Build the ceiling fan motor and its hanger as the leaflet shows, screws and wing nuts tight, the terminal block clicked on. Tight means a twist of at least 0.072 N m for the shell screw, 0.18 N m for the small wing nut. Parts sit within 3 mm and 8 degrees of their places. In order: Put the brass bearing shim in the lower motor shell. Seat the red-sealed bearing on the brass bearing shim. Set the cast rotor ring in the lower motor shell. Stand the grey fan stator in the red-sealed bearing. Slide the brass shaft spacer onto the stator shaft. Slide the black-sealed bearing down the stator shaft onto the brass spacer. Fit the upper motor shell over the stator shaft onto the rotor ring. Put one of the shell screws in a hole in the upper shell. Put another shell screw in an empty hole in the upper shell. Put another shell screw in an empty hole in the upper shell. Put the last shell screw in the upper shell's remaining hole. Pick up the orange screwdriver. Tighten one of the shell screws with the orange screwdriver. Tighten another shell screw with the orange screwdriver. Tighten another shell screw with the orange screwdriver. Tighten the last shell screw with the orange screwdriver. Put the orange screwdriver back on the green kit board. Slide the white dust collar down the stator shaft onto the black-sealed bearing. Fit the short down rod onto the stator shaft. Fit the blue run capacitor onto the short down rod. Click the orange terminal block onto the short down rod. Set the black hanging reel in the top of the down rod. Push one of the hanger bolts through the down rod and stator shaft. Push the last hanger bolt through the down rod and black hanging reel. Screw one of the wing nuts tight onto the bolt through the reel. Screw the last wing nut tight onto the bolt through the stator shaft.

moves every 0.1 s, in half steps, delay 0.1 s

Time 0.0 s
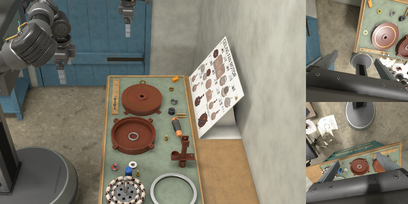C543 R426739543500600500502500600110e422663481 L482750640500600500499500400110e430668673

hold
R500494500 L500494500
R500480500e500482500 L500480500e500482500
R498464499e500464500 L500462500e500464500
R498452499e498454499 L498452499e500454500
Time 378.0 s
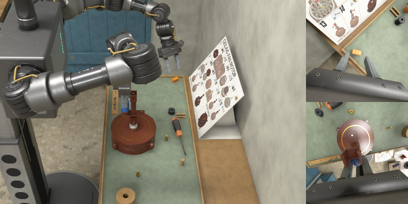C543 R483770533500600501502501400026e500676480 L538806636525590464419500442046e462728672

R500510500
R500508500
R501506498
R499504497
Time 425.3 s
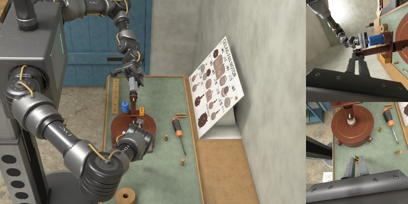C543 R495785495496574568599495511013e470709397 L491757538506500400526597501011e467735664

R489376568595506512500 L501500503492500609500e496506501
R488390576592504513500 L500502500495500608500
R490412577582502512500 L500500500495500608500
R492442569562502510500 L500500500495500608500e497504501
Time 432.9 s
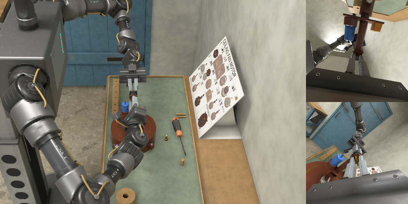C543 R491757529494500600544410503013e463745404 L491757538505499400600495505011e469732664

hold
R501498503501500498521 L498500499
R501498503501500498500
hold
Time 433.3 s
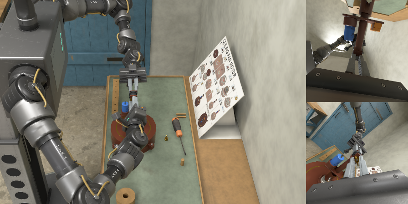C543 R491757529494501600544410503027e464745404 L490757538505499400600495505011e469732664

R500500500
hold
R500500500501500477500 L500500500500500519500
R501500498503500444500 L500500500498500546500
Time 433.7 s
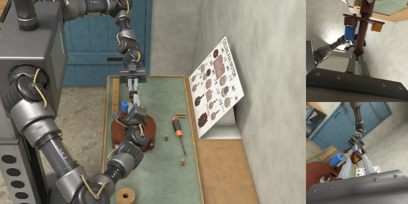C543 R491757529494500600539408503034e463745404 L490757538505499400600500505011e469732664

R501500498506500416500 L500500500496500570500
R500500500506500397500 L502500501496500585500e497504501
R500500500506500391500 L502498501495498589500
R500500500507500389500 L500498500494498591500
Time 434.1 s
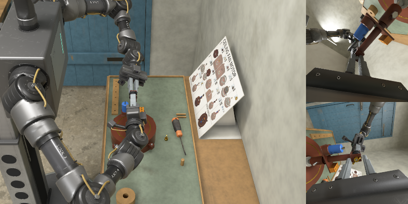C543 R491757529495500600470404499034e464744404 L491757538505499400584554504011e468734664

R498500499507500387500e504490499 L500500500493500592500e497504501
R498500499507500389500 L500500500494500591500
R500500500507500387500 L500500500496500591500
R500500500507500389500 L500500500496500591500
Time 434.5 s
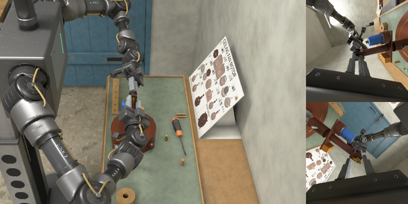C543 R491757529495500600410457495034e464743403 L491757538506499400531595501011e467735664

R500500500507500389500e506490500 L500500500495500593500e498502499
R500500500507500389500 L500500500494500591500
R500500500507502389500 L500500500494500591500
R500500500507502389500 L502500501495500593500
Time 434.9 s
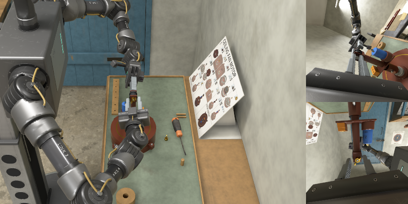C543 R491757529495500600408538495034e465741403 L491757538506500400465594498011e466736665

R500500500507500389500e506490500 L502500501496500591500e500500500
R500498500507500387500 L500500500493500592500
R500500500507500387500 L500500500493500592500
R498500499507500389500 L500500500494500591500e498504499
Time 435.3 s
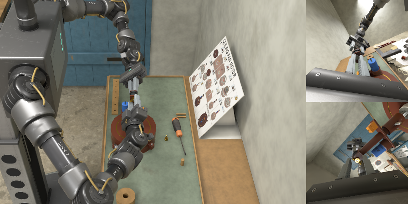C543 R491757529495500600465594499034e466740403 L491757538506500400414551495011e466738665

R500500500507500389500 L498500499496500591500
R500500500507500389500e508488501 L498500499495500593500
R500500500506500391500 L500500500494500591500
R500498500507500389500 L500500500494500591500
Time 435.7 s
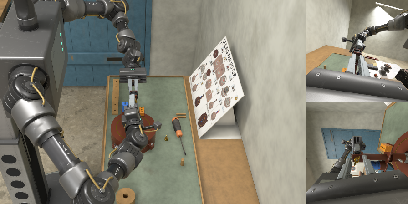C543 R491757529494500600545589503034e468738403 L491757538506501400401485494011e465738665

R500500500507500389500 L497502501493500592500e498504499
R500500500507500389500 L497500501493500592500
R500500500507500395500 L500500500495500587500
R498500499505500407500e506488500 L500500500496500577500
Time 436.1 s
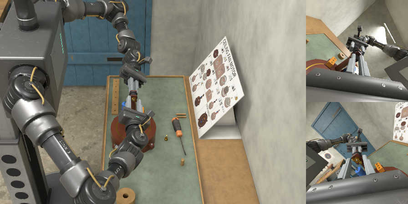C543 R491757529494500600595530505034e468737403 L491758538505501400432427496011e464740665

R498500499504500434500 L500500500497500554500
R500498500504500470500
L498500499498500506500
R500500500
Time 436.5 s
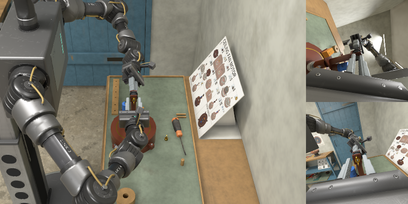C543 R491757528494500600600500506034e469736403 L491758538505501400451413497011e464740665

hold
hold
R500500500500500500465
hold
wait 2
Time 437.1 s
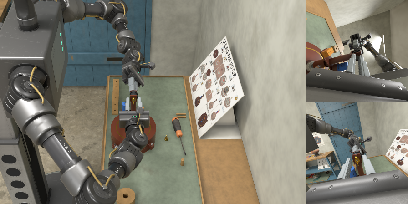C543 R491757528494500600600500506022e469736403 L491758538505500400451413497011e464740665

hold
hold
hold
R500500500497500522500 L500500500502500482500
R500500500497500556500 L500500500504500455500
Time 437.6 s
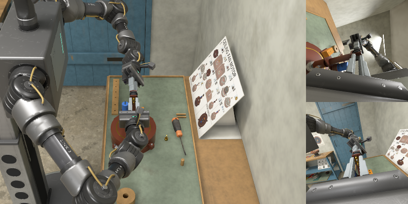C543 R491757528494500600600501506013e469736403 L491758538505500400450413497011e464740665

R499500502496500585500 L500500500506500430500e506490500
R499500502494500603500 L502500501506500416500
R500498500492500609500 L502498501505500411500
R498500499492500611500e498502499 L503498499507500408500e505492497
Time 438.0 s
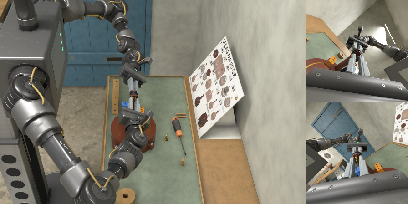C543 R492757529495499600579561504013e467738403 L491758538505501400413450495011e464739665

R498500499493498611500 L500498500505500407500
R497500501493498611500 L502500501504500409500
R499500502493500611500e498504499 L502500501506500409500e506492500
R498500499493500613500 L502498501507500408500
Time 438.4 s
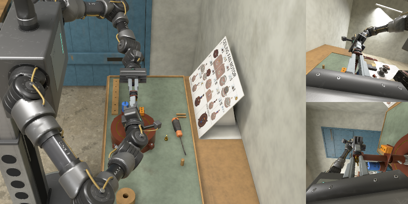C543 R492757529495500600509600501013e467739403 L491758538505500400401515495011e465738665

R498500499493498613500 L501498498505500407500
R498500499493498613500 L500500500505500407500e504492499
R499500502493498611500 L500498500505498407500
R499500502493500613500 L500498500505500407500
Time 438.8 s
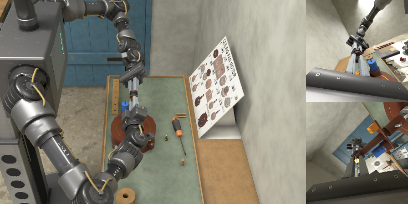C543 R491757529495500600433574497013e466741403 L491757538506500400433574496011e466736665

R500500500493500613500e498502499 L498498499507500408500
R500500500493500611500 L498498499506500409500
R500498500493500611500 L498500499504500409500e507492498
R500498500493500613500 L498500499505500407500
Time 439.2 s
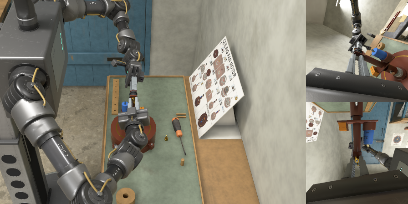C543 R491757529495500600400501495013e465742403 L491757538506500400494600499011e467735664

R500500500493500611500 L498500499507500408500
R502500501493500611500e497504501 L498500499507500408500
R502500501493500611500 L496500501507502408500
R502498501493502611500 L496500501506502409500
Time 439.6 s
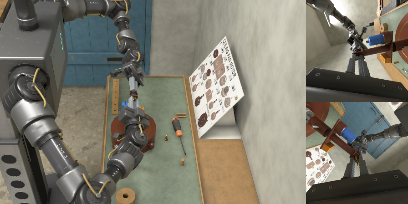C543 R491757529494500600432427496013e464743404 L491757538506499400559581503011e468734664

R502500501493502611500e496506499 L496502499506502409500e507492498
R502500501493502611500 L496502499506502409500
R502498501493502605500 L496500499505502413500
R502498501495502595500 L496500499504502422500e507492498
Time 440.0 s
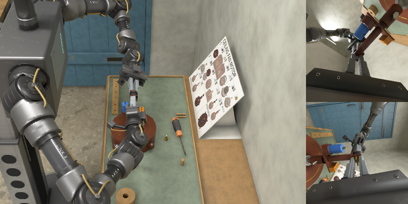C543 R491757529494501600507400501013e463745404 L491757538506499400596527505011e468733664

R502498501497502566500 L496500501503502446500
L498500499502502475500
R502500501500500506500
hold
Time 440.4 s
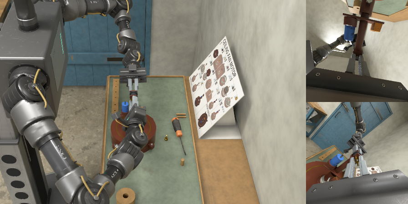C543 R491757529494501600544410503013e463746404 L491757538505499400600495505011e469732664

R500500500502500501521
L496500501
R500498500501502498500
hold
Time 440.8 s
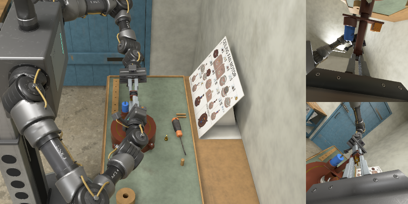C543 R491757529494500600545411503032e463746404 L490757538505499400600495505011e469732664

hold
R500500500500500479500 L500500500499500516500
R500500500503500444500e506492502 L500500500497500543500
R499500502504500415500 L500500500496500564500
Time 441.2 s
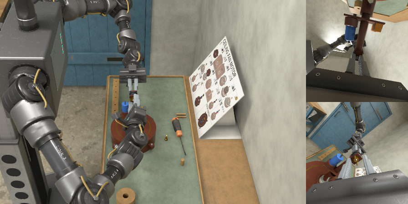C543 R491757529495500600534406502034e463745404 L490757538504499400600504504011e469733664

R500500500506500397500 L502498501496498577500
R498500499507498389500 L502498501496498583500e497502501
R500500500507500389500 L500500500496500585500
R500500500507500389500e507488498 L500500500494500584500
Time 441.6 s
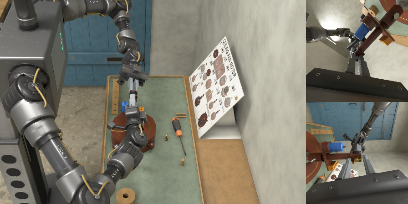C543 R491757529495500600460408498034e464744404 L491757538506499400582557504011e468734664

R500500500507500389500 L500500500494500584500
R500498500507500387500 L500498500496500585500
R500500500507500389500 L500500500496500585500e500500500
R500500500507500389500 L500500500494500584500
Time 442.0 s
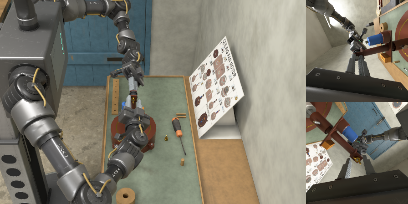C543 R491757529495500600406467495034e465743404 L491757538506500400533594502011e467735664

R500500500507502387500e504490499 L503500499494500584500
R500500500507502389500 L502500501496500583500
R500500500506500391500 L500500500496500583500
R498500499506500391500 L500500500496500585500
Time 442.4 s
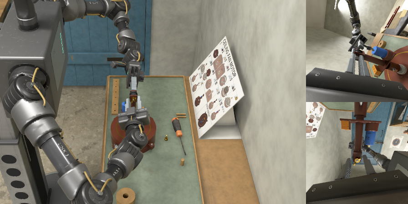C543 R491757529495500600412547496034e466741404 L491757538506500400472596498011e466736665

R500500500507500389500 L500500500494500584500e500502500
R500500500507500389500e508490501 L500500500494500584500
R500500500507500389500 L500500500496500585500
R500500500507502387500 L500500500496500585500
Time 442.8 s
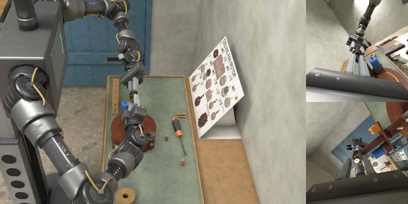C543 R491757529494500600474596499034e467739404 L491757538506500400421561495011e466737665

R500500500507502387500 L498500499496500585500
R498500499507500389500e506488500 L498502499494500584500e498504499
R498498499505500386500 L500500500493500586500
R500500500507500389500 L500500500494500584500
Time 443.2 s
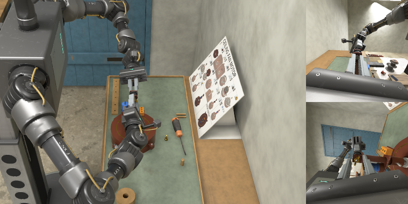C543 R491757529495500600553585503034e468738403 L491758538506501400400504494011e465738665

R500500500507500389500 L499500502496500585500
R500500500507500395500 L497500501495500580500
R500500500505500405500e508490501 L498500499496500570500e500500500
R500500500504500434500 L500500500497500549500
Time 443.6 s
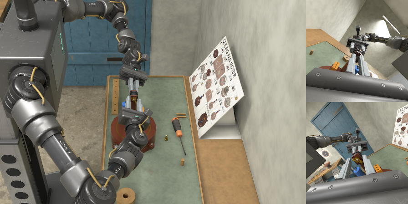C543 R491757529495500600597522505034e469737404 L491758538505501400416446495011e464739665

R500498500502500469500
L500500500
L498500499500500500500
hold
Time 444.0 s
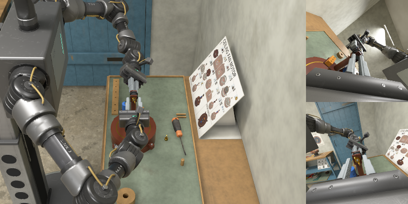C543 R491757529495500600600500505034e469736404 L491758538505501400425434496011e464739665

hold
R500500500500500500465
hold
hold
hold
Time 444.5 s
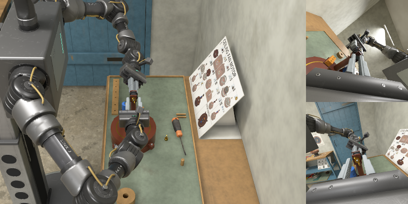C543 R491757529495500600600500505020e469736404 L491758538505501400425433496011e464739665

hold
hold
hold
R500500500500500515500 L500500500501500477500
R500500500498500537500 L500500500504500441500
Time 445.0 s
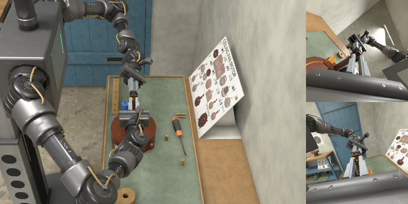C543 R491757529495500600600501505013e469736404 L491758538505501400424435496011e464739665

R500500500496500558500 L502500501506500409500
R499500502497500568500 L502500501505500392500e506490500
R499502502495500574500 L502500501506500384500
R500500500495500574500 L500498500507500380500
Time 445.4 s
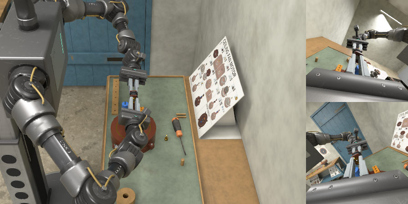C543 R491757529495500600590543505013e468737404 L491758538505500400400497495011e465738665

R498500499497500575500e500502500 L500498500508500378500e504492499
R498500499497500575500 L500498500507500380500
R500500500494500576500 L500498500507498380500e504492499
R500500500495500574500 L500498500506498382500
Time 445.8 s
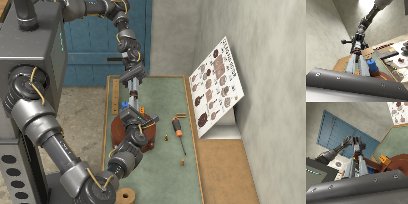C543 R491757529495499600554584503013e468738404 L491758538505500400435576497011e466736665

R500500500495500574500 L500498500506500382500
R500500500495500574500 L498500499507500380500e507492498
R500500500494500582500 L498500499505500399500
R500500500495500593500 L498500499504500428500
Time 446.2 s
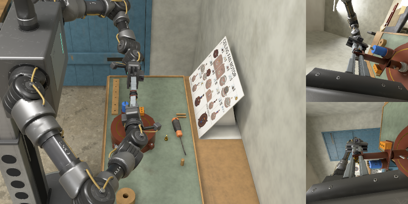C543 R491757529495500600501600500013e467740404 L491757538506500400515599500011e467735664

R500500500494500603500e497504501 L500500500502500461500
R500500500493500613500
R500500500493500620500
R500500500493500620500e497506501
